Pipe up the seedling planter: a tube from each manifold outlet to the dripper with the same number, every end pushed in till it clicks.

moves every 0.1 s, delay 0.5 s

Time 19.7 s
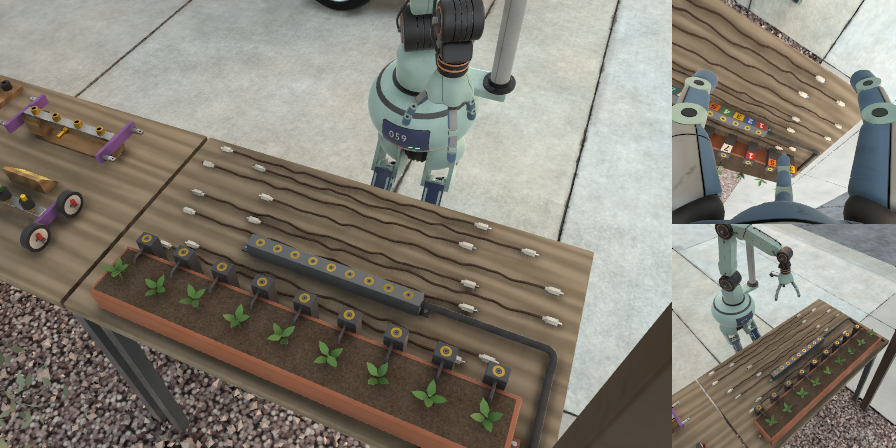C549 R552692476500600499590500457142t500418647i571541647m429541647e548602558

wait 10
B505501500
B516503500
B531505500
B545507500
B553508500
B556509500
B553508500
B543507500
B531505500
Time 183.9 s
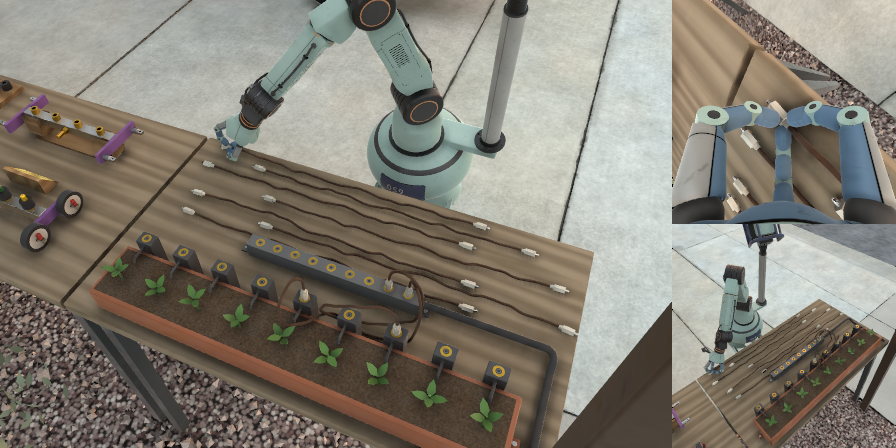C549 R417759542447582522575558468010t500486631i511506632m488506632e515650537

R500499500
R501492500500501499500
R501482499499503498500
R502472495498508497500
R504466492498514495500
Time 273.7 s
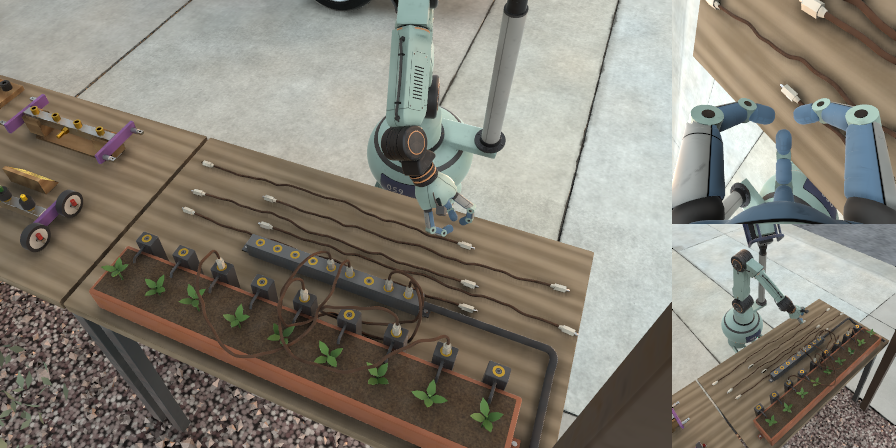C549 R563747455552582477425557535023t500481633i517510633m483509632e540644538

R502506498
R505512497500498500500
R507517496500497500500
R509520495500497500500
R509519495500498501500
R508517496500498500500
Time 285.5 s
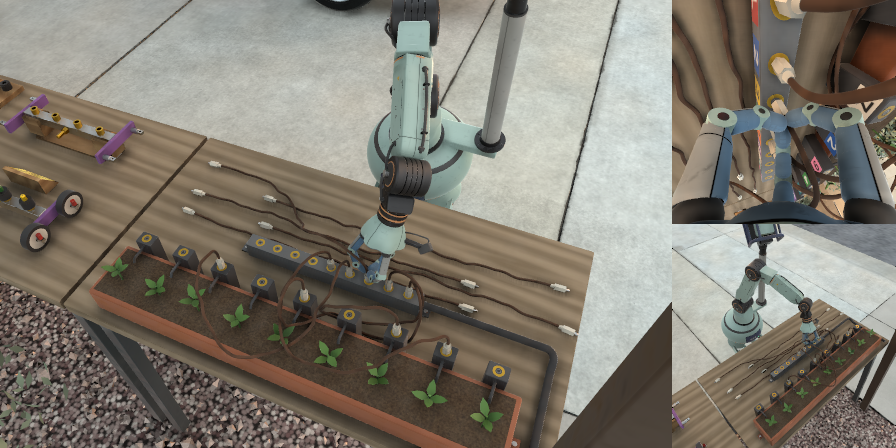C549 R511745421471592475430462440002t500495629i509505634m490505634e538653516

R500516500
hold
hold
hold
hold
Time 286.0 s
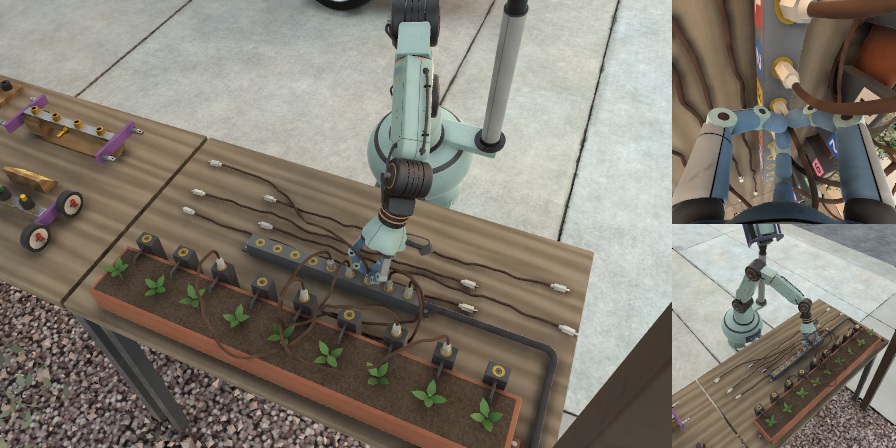C549 R511746421471592475430461440002t500495628i509506633m489505633e538653515

R500507500t500505498i483489487m518490487
R500500500t500499500i490493492m512494492
R500497499t500491503i501500497m501501497
R500495500t500487504i507504499m495505499
R501494501t500488504i508506500m493507500
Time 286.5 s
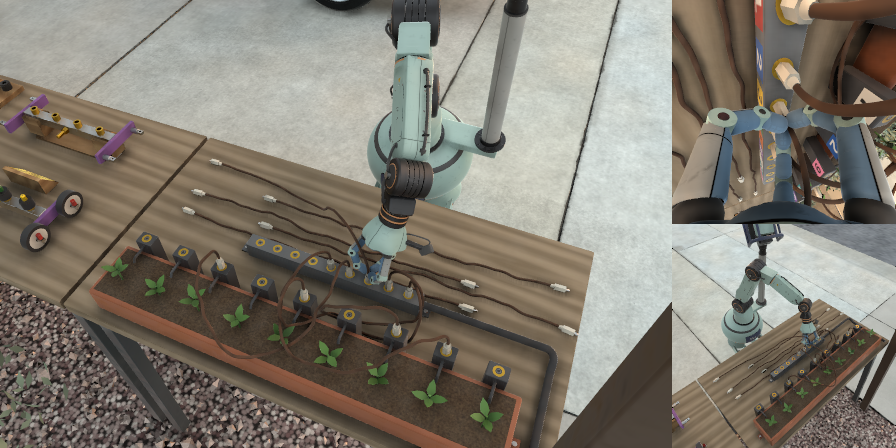C549 R511746421471592475430461440003t500495628i509506633m489505633e538653515

R502494502i508506501m493507500
R504496503t500498500i503502500m495504500
R504497504i501500500m497503500
R503498503
Rm499501501
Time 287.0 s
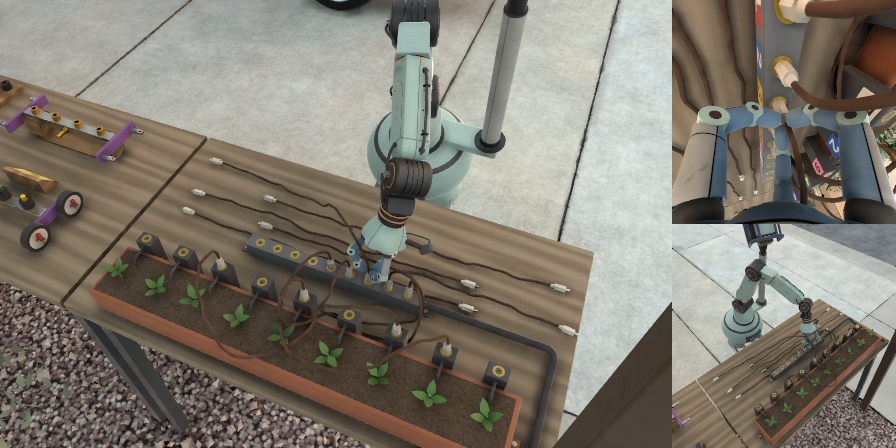C549 R511745421471593476429463440012t500485632i512506631m488506632e538653515

Rm500500501
Rm501499500
hold
Rm501498500
Rm501498500
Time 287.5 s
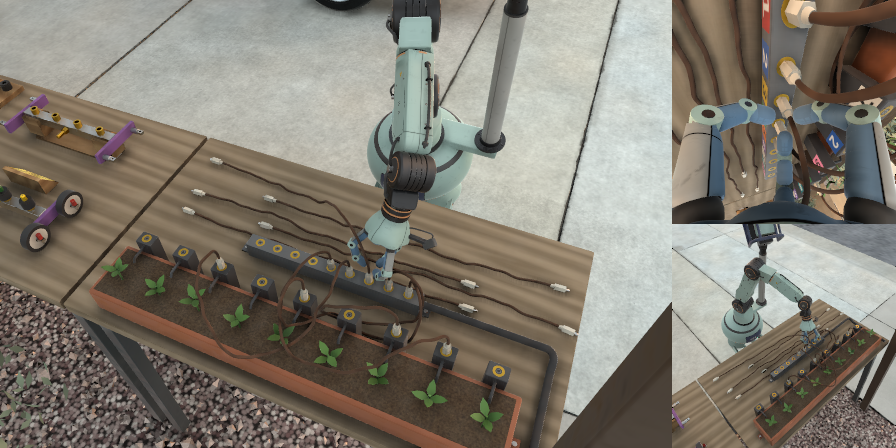C549 R513743423472593476429463440024t500481632i517509632m481512632e538652518

Rm501498500
Rm501499500
Rm501500500
R503495503m501500500
R507488507
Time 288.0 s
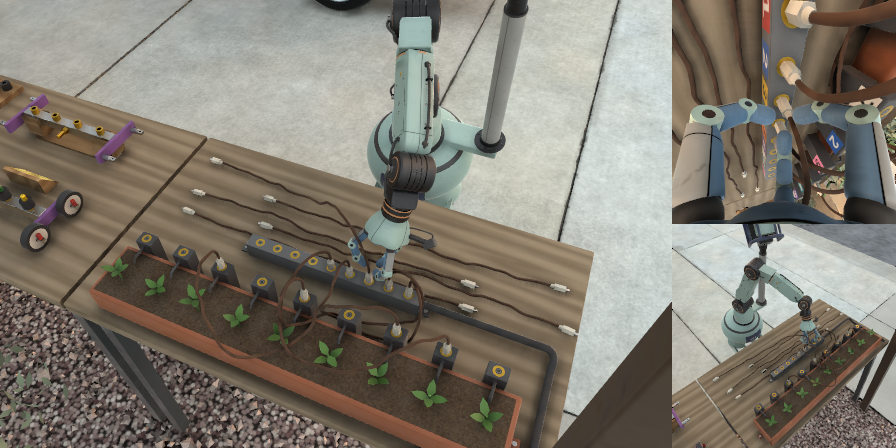C549 R513743423472593476429463440023t500481632i517509632m482510633e538652518

R510480513
R510473518
R506467521
R501464523
R499467522
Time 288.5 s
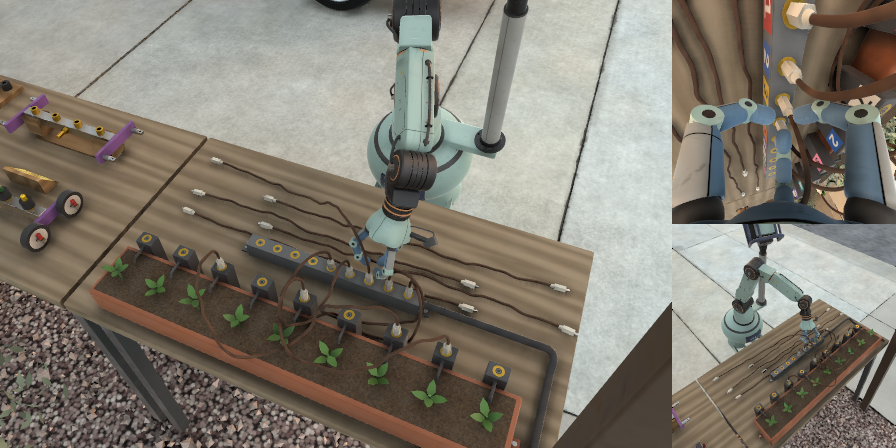C549 R514742424472593476429463440022t500481632i517509632m484509633e538651518

R498472518
R498478513
R498484510
R499491506
hold
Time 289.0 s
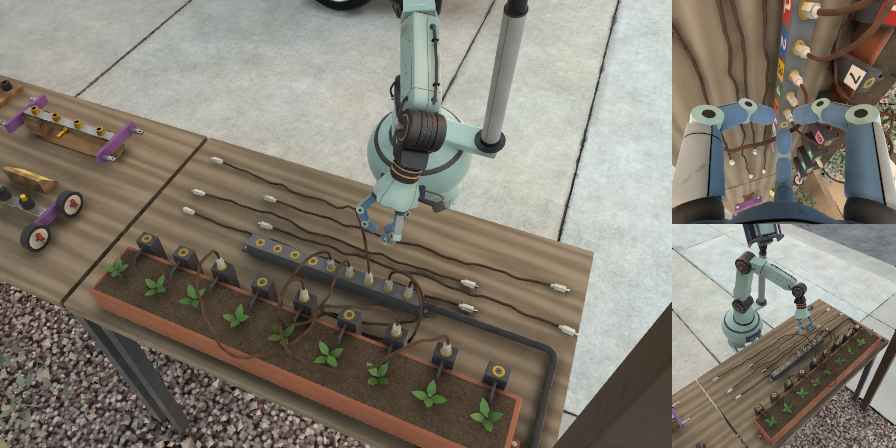C549 R517725434472593476429462440022t500481632i517509632m484509633e540645532

hold
R500501499
hold
hold
B503500500
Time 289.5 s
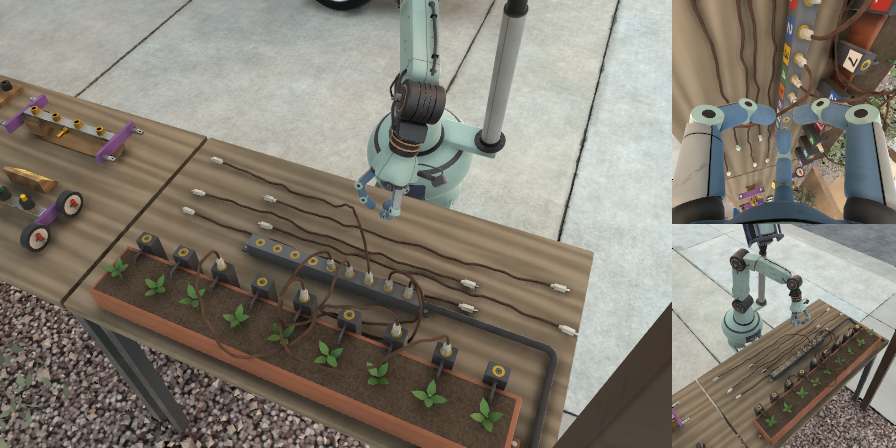C549 R517716440472593476429463440022t500481632i517509632m484509633e541643541

B514501500
B529501500
B538501500
B537501500
B525501500
hold
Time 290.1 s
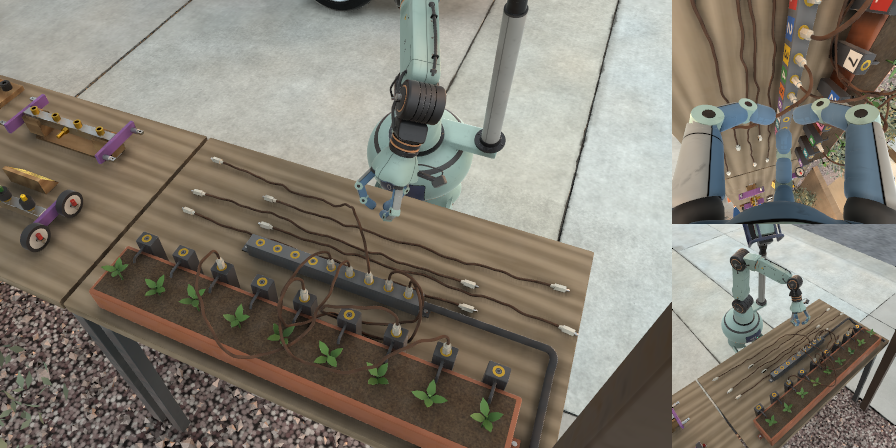C549 R517716440472593476429463440022t500481632i517509632m484509633e540643540

hold
hold
hold
hold
hold
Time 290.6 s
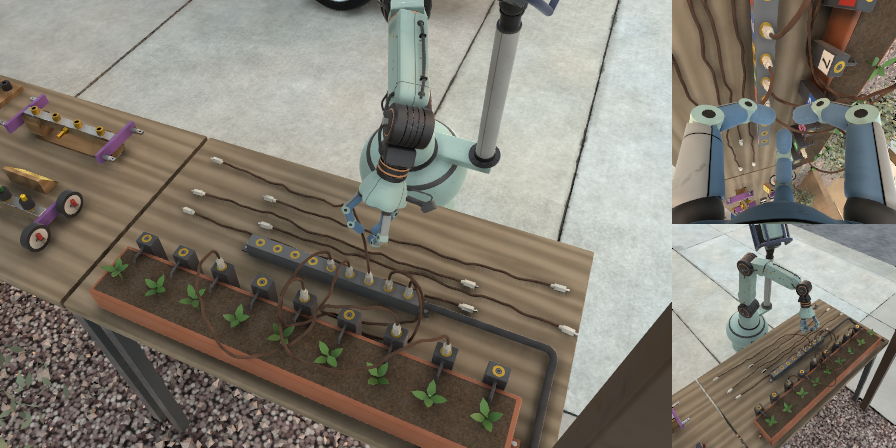C549 R509716423472593477429463440022t500481632i517509632m484509633e534643525

hold
hold
R494501506502500497500
R486503514505500494500
R478504521508500491500
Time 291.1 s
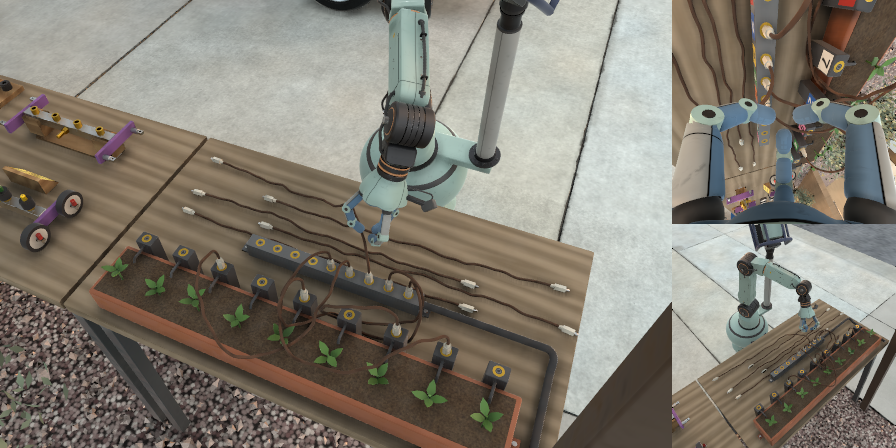C549 R510716425472593476429463440022t500481632i517509632m484509633e534643525

R473505526511500489500
R467506531512500488500
R462508537512500488500
R458509542511500489500
R457508543510498490500
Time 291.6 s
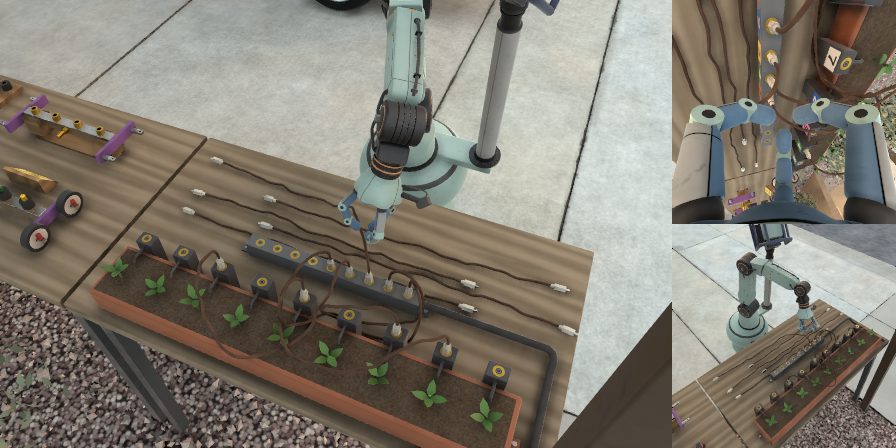C549 R507717428476595479428468439022t500481632i517509632m484509633e534643526

R459508541510491491500
R462509538509484493500
R465508534508479495500
R468507532508476496500
R470507530508475497500
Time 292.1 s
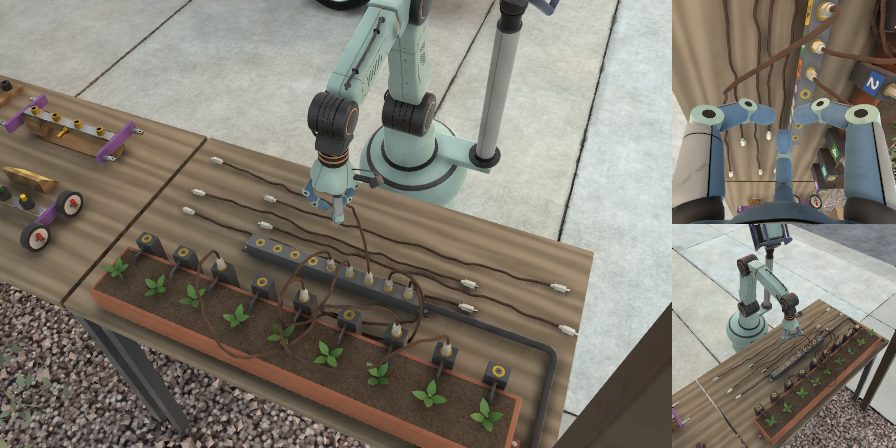C549 R490720447498600498424497435022t500481632i517509632m484509633e532643524

R470507530508475498500
R471507530508475499500
R471506531508475499500
R471506530507475500500
R471507530507475501500
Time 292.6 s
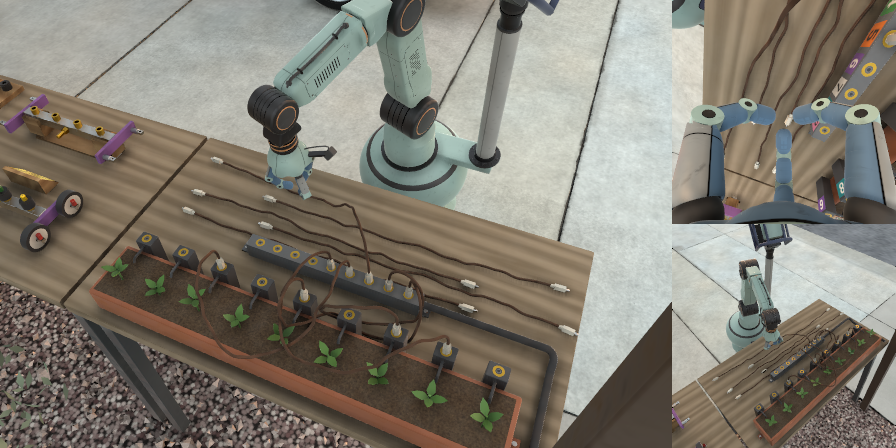C549 R471725469510598514449518416022t500481632i517509632m484509633e526646519

R471507530507475501500
R470507531507475502500
R471507531507475503500
R471506530506474503500
R471507530506474504500
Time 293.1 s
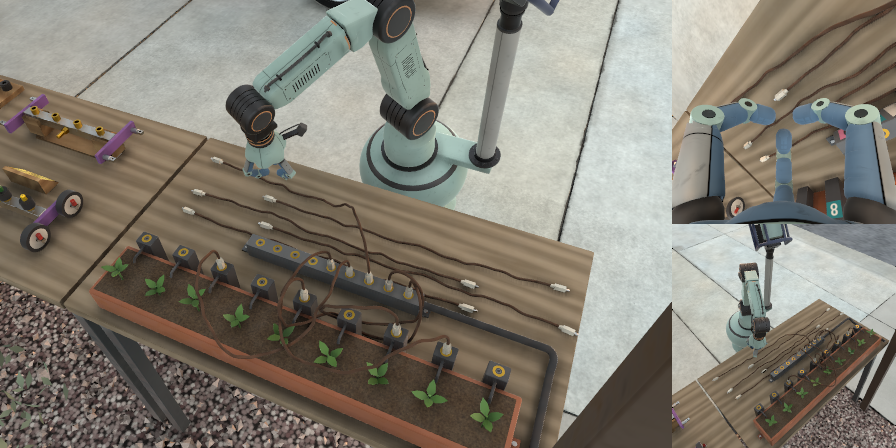C549 R455728487503595531492531405022t500481632i517509632m484509633e521647518

R471508531506474505500
R472509530505475505500
R471511530504475505500
R472516528504475505500
R476520523504476505500
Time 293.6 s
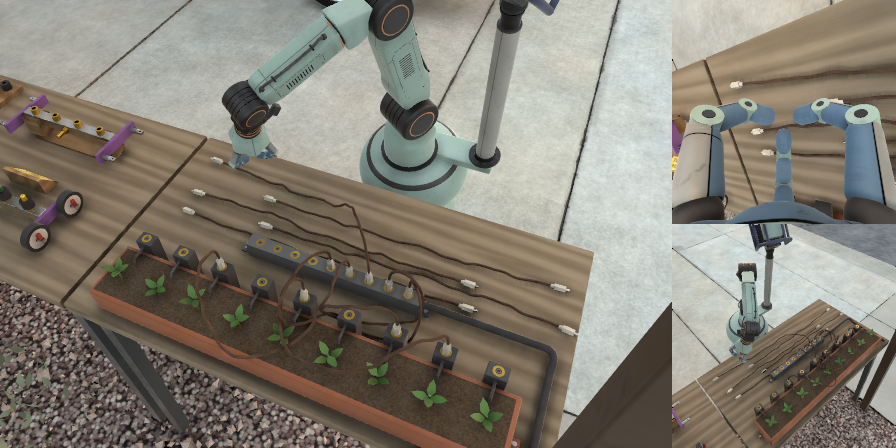C549 R439732505485591539535542416022t500481632i517509632m484509633e521647520

R483524515503481505500
R490525507501486504500
R494521502500491502500
R497515501500495501500
R499507500
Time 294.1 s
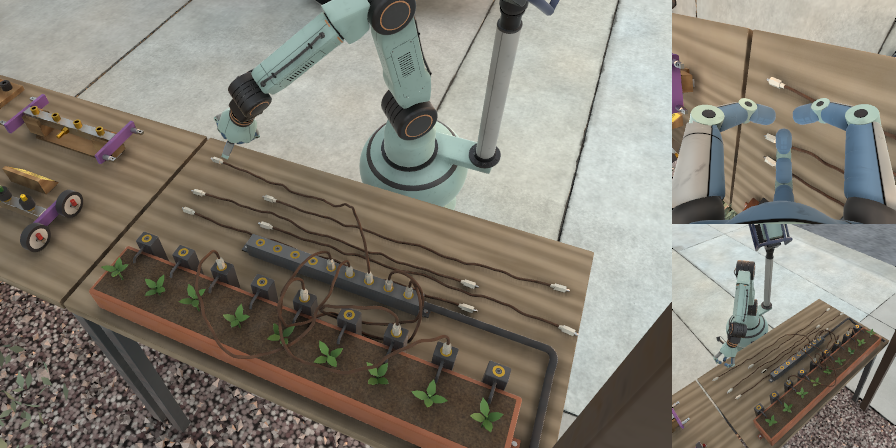C549 R423738523460585534565552445022t500481632i517509632m484509633e522645523

R500502500500499501500
hold
hold
R497506501
R493512503
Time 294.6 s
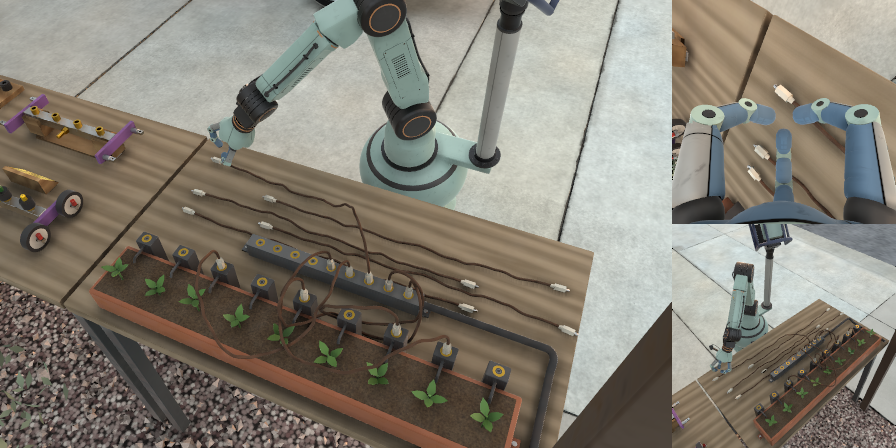C549 R417749527449582526573557463022t500481632i517509632m484509633e518646523

R490517505
R489519506
R489518506
R491515505500499500500
R495512503
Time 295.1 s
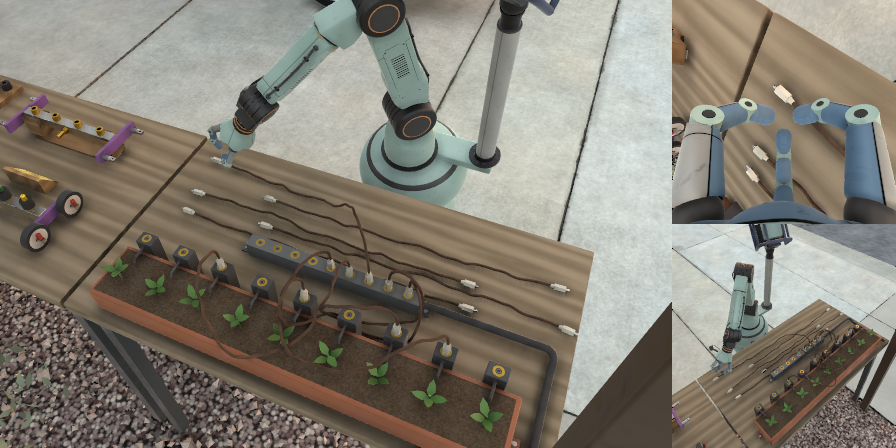C549 R417751528448582525573558464022t500481632i517509632m484509633e517647523

R498508501500500500500
R500504500
R500503500
Ri499502501m499503501
hold
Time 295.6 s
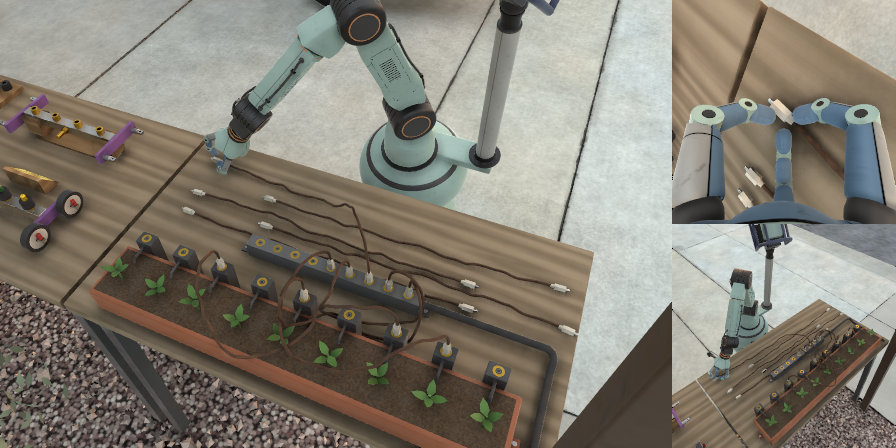C549 R411760531449582525574557464022t500481632i517509632m484509633e507651522

Rt500505500i495500501m504500501
hold
Ri495499500
Rt500499500i495498500m505499500
Ri495498500m502500500
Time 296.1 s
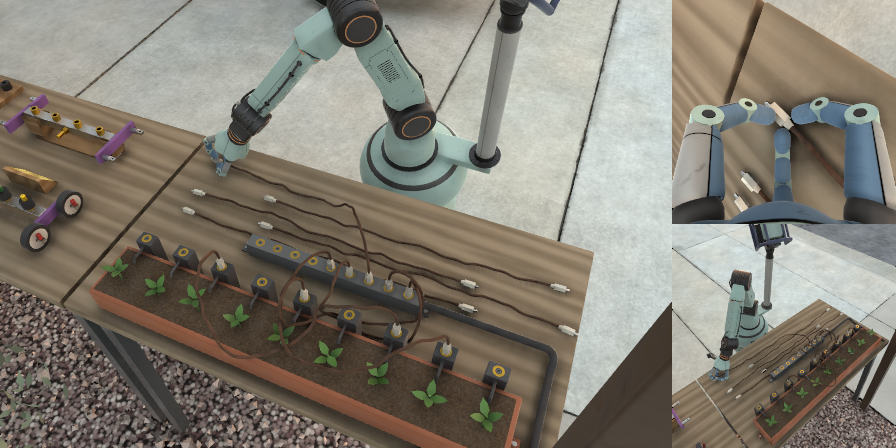C549 R411762531449582525574557464021t500481632i517508632m484507632e506651521

Rt500499500i499500499
Rt500503499i497499498m504500498
Rt500505498i497499497m505499497
hold
R499499501
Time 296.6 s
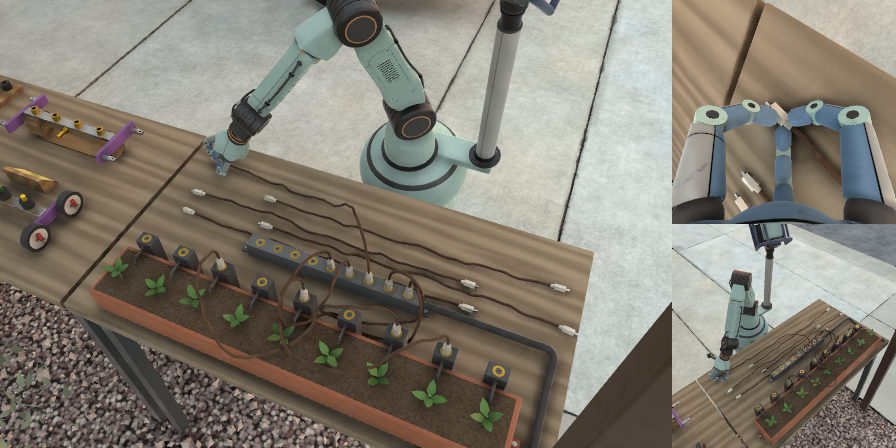C549 R411762531448582525574557464013t500484632i512506633m487506633e506651521

R499496501i496498497m505498497
R500491500i495497496m506497496
R500487499i494497496
R500485500i493497495m507497495
R500486500t500502499i492497495m507496495
R500491500t500503499i492497494m508496494
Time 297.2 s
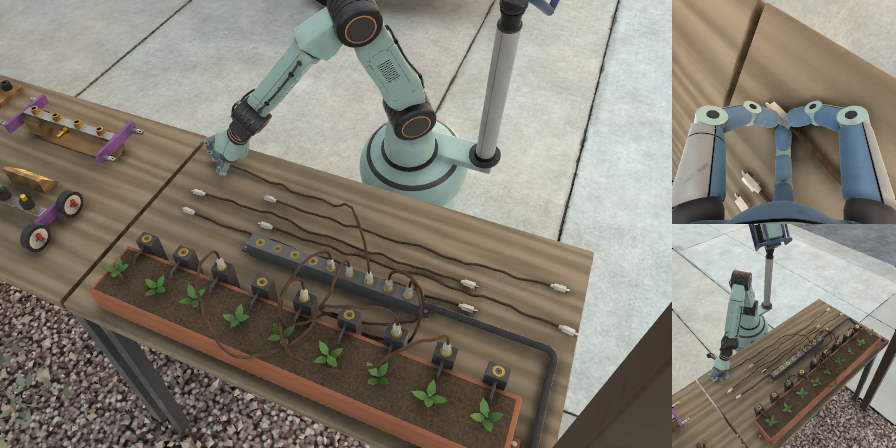C549 R411762531449582525574557464011t500486631i511506632m488506633e506651522

hold
hold
Rt500502499
hold
hold
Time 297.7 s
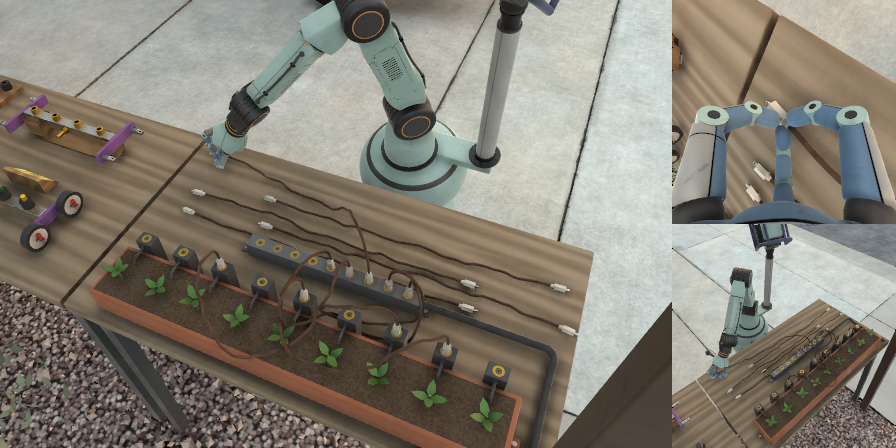C549 R411755531449582525574557464010t500487631i511505632m488506632e510649522

Rt500504498i491496494m509496494
R501499500
R502492499500501499500
R504484497499502498500
R510477493498505496500
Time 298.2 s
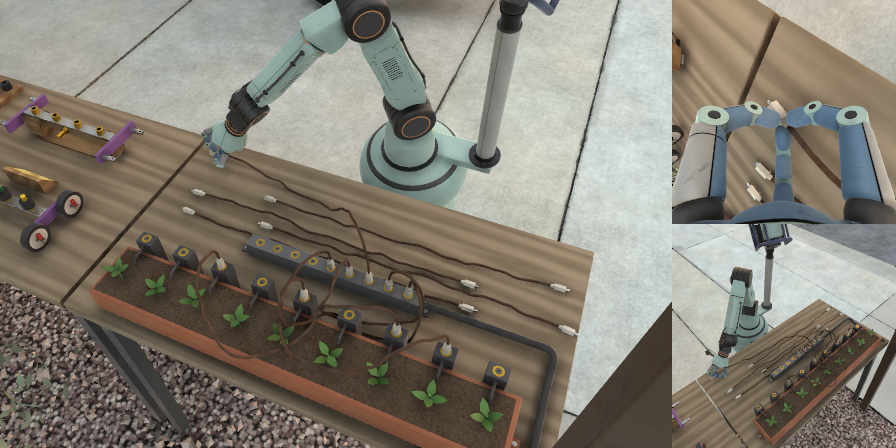C549 R411755531449582525574557464009t500487631i511506632m488505632e510649523

R517471489497509494500t500503499i492496494m508496494
R523465483496513492500
R529461480494515490500
R532458478492516489500i492496495m508496495
R533455476491517489500
R533455477491517489500
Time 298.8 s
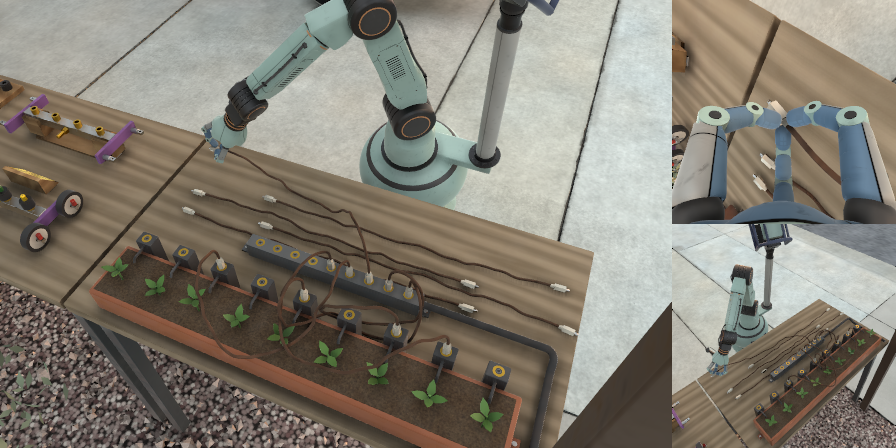C549 R413748529452584526574554460009t500488630i511506633m488506633e515647523

R534456477490517490500t500502500i495498497m505498497
R535456475489518490500
R528465479491515492500t500501503i498500502m502500502
R513483489t500502503i498500502
Ri497499502m503499502
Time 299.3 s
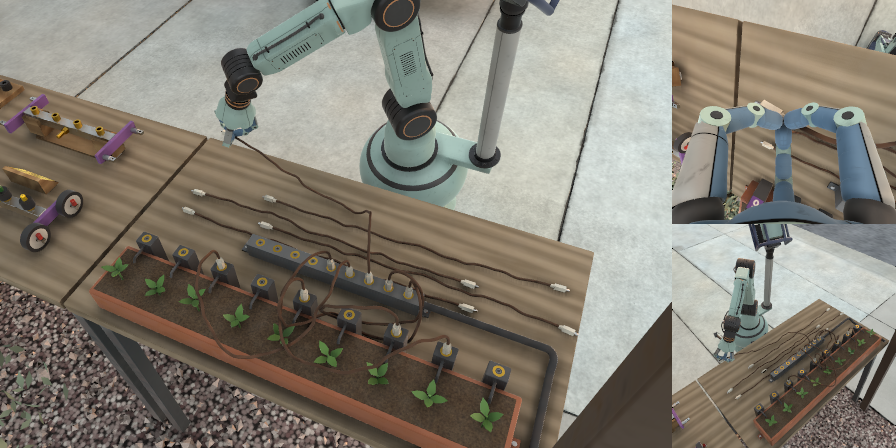C549 R429727518474594524567535434001t500490629i507503630m492504630e526644525

Rt500504501m504498500
R500500500500500500500t500501499i497499498m503499498
Rt500503498i495498497m505498497
Rt500503497i495497496m505497496
Rt500504498 B500502500
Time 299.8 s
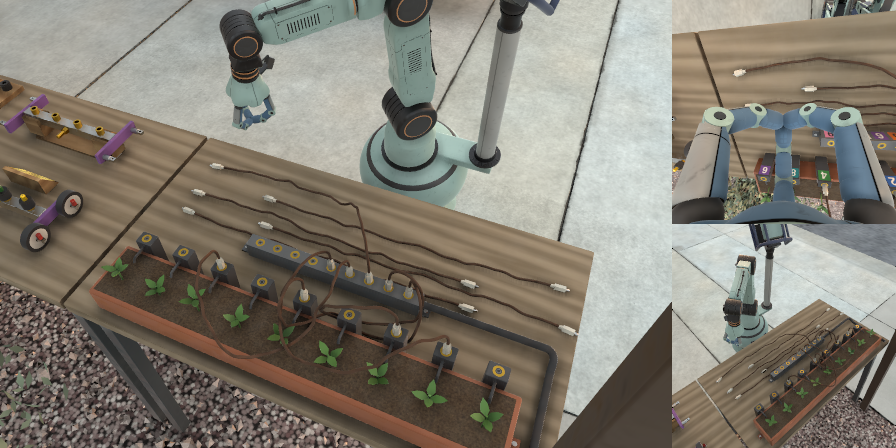C549 R444708506492599513551516415000t500491632i507503632m493504632e531643526

B500508500
B499516500
B499522500
Rt500503498 B499528500
B499531500
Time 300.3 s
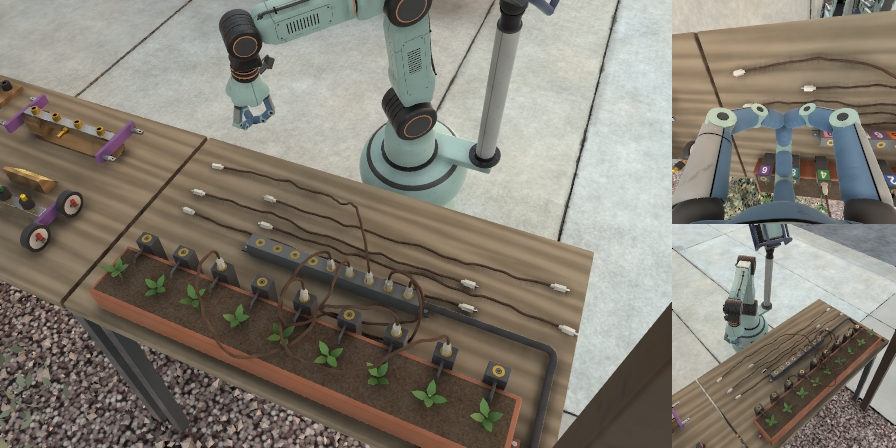C549 R444708506492599513551515415000t500492633i506503634m493504634e531643526

B499532500
B499532500
B499530500
B499526500
Ri495498497 B499520500
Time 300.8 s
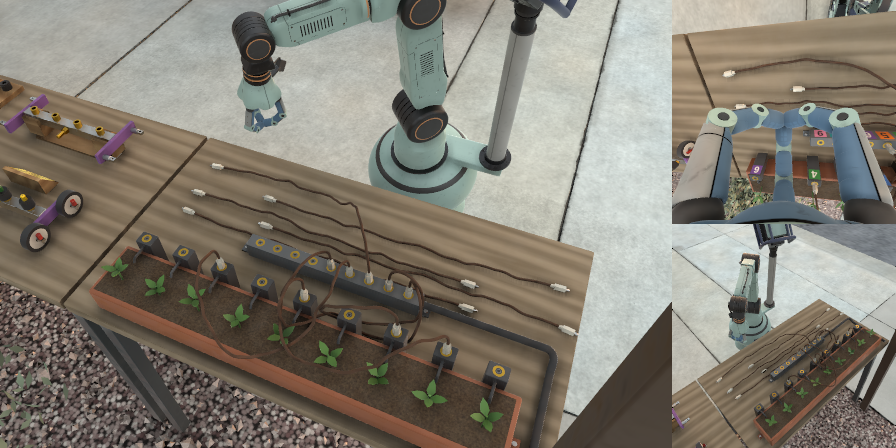C549 R452708502492599513551515415000t500493633i507503634m493504634e540643523

B500514500
Rt500502498 B500508500
hold
hold
hold
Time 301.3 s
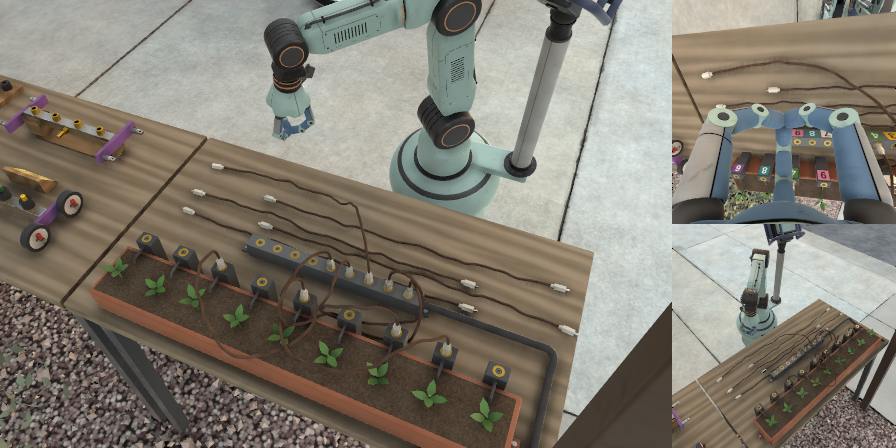C549 R469708495492599513551516415000t500492633i507503634m493504634e555643516

hold
hold
hold
R499501501
R494503503501498501500t500501499i497500497m503499497
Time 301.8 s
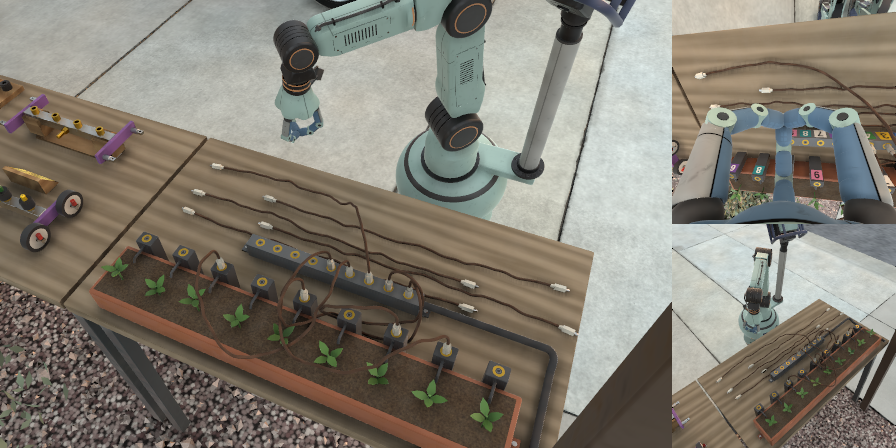C549 R472708494492599513551515415000t500492633i506503634m493504634e559643514

R487507506502496501500t500495499i503503498m498502498
R480511510503493502500t500490500i509506499m492505499
R475515513504491503500t500489501i510507500m491506500
R469518516506488505500t500493501i508505501
R463522519507486506500t500497500m496502500
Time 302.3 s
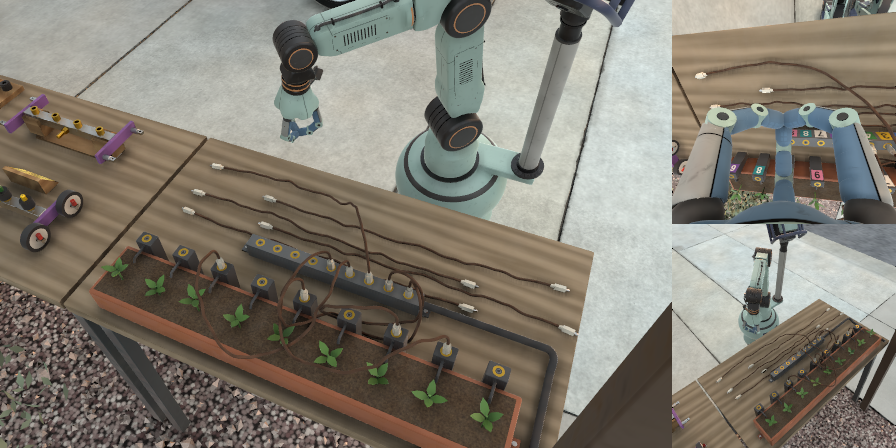C549 R472708494492599513551515415000t500492633i506503634m493504634e559643514

R459524521507484507500i501500500
R456525523506483508500m499500500
R456525523506483509500
R456526523506483510500
R458527522505483510500
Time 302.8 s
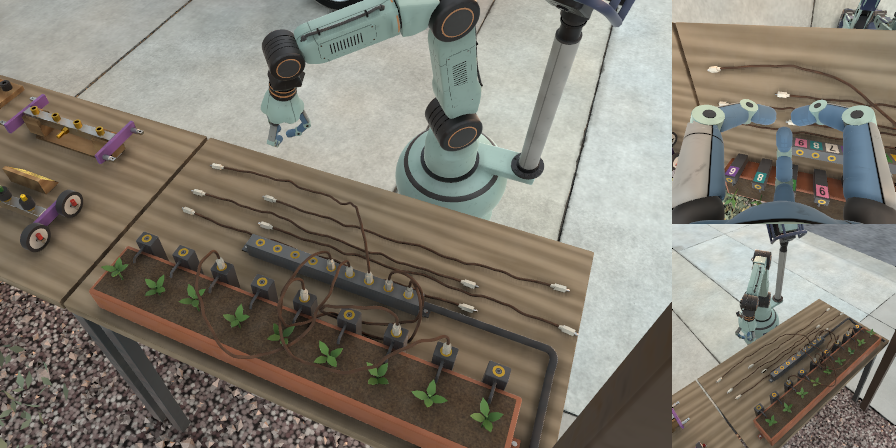C549 R460715501485597518562524425020t500481633i515509633m486509633e552644513

R461528520504484510500
R469528516503486509500
R476529512503487508500
R484527507502490507500
R491525503501493505500
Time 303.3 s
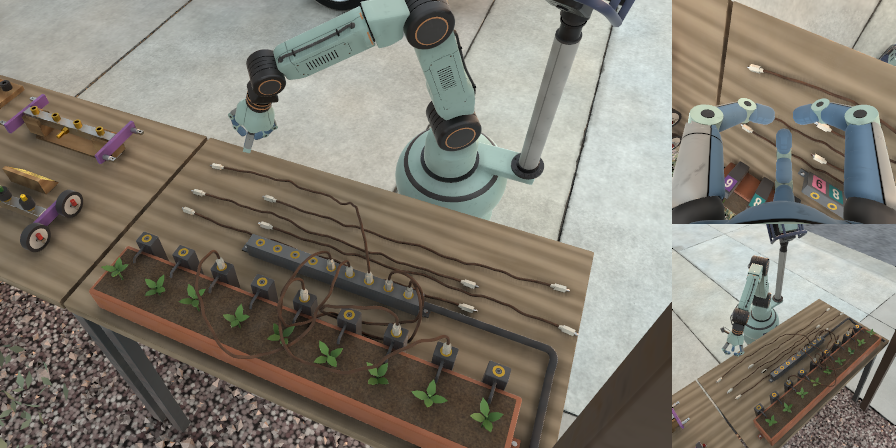C549 R436728514466591522577541451022t500481633i516510633m484509633e540648512

R495520502501495503500
R497513501
R498507500500499501500
hold
hold
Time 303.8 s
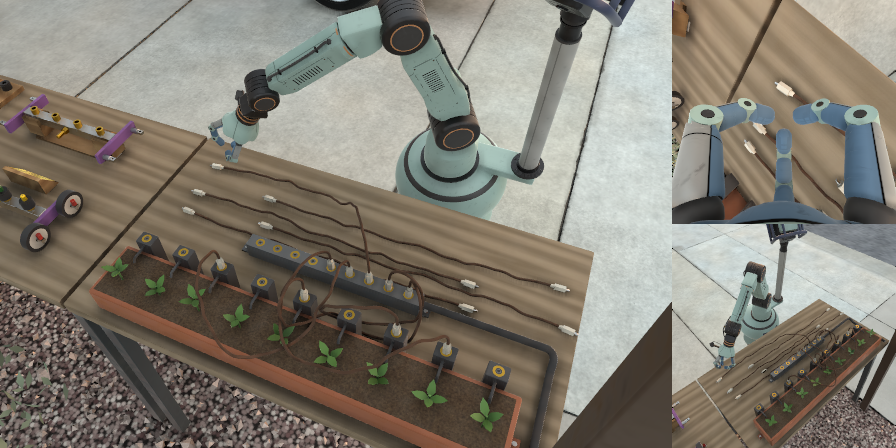C549 R420744522448584517580555474022t500481633i516510633m484509633e530652513

hold
R497505502500499500500
R493511503500498500500
R490517504499498500500
R488519505499497500500
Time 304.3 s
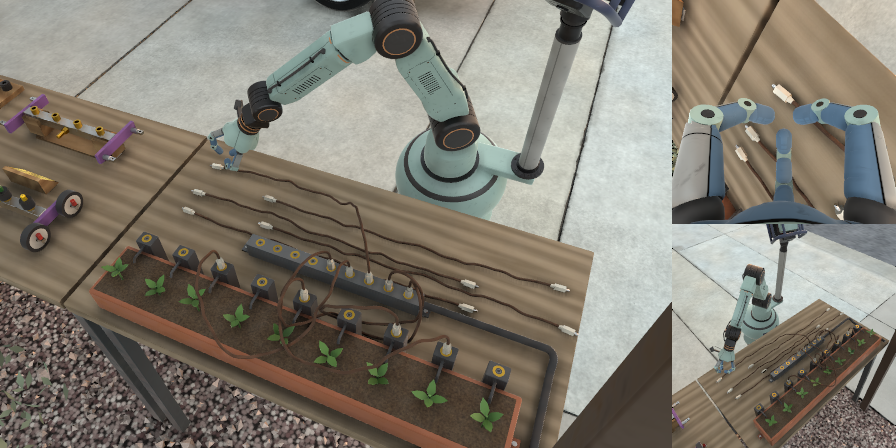C549 R418750523445582516579557478022t500481633i516510633m484509633e527653513

R489519504500497500500
R490516502
R494512501
R499508501
R501504500
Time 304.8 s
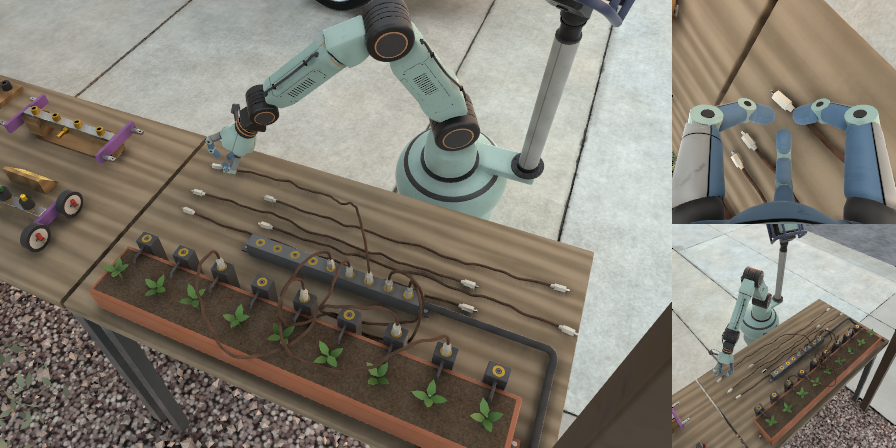C549 R415756524445582513580557480022t500481633i516510633m484509633e523655514

hold
hold
Rt500505500i496499501m504499501
hold
R500504500t500505500i495499500m505499500
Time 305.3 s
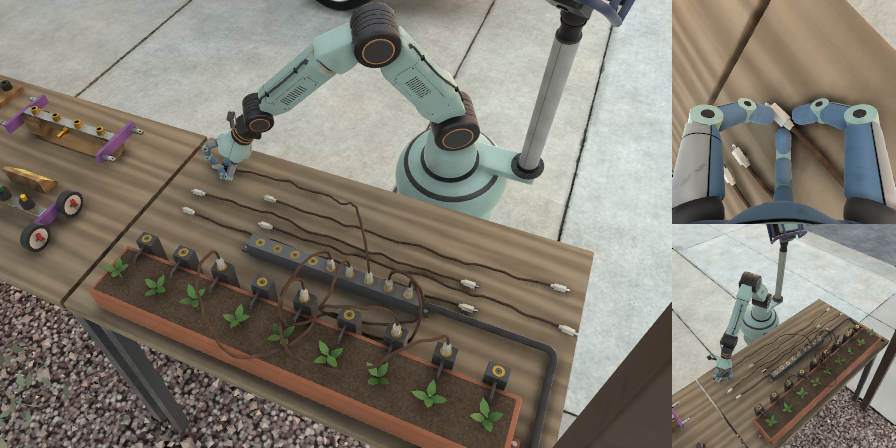C549 R412762525444582512580557482021t500481633i516508632m484508632e517659514

R500504501t500499500i495498500m505498500
R500504501500500500500t500499500i495498500m501500500
Ri495498500
Rt500502499i498500498m503500498
Rt500505498i497499497m506499497
hold
Rt500503499m506498497
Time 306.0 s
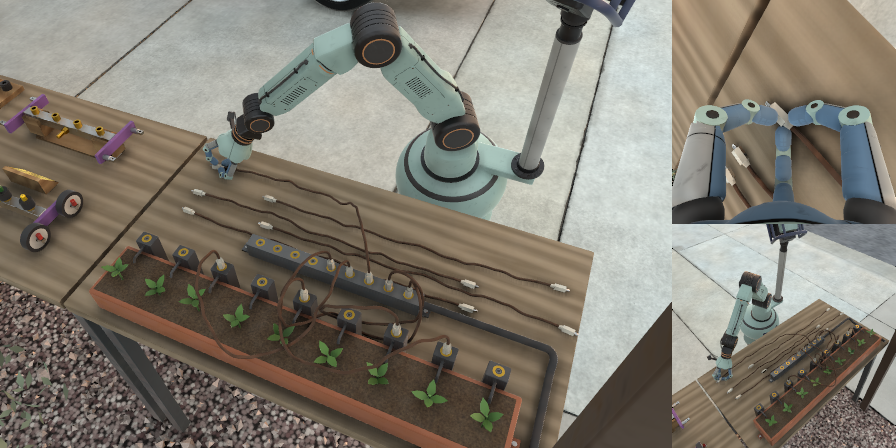C549 R412762525444582512580558482014t500484633i512506633m487506633e517659514

Ri495498496m506498496
Rt500502499m507497495
R500503501t500503499i494498495
R500500501i493497494m508496494
R500497501
R500492500i492497494m509496494
R500487500
R500484500t500504498i492496494m510496494
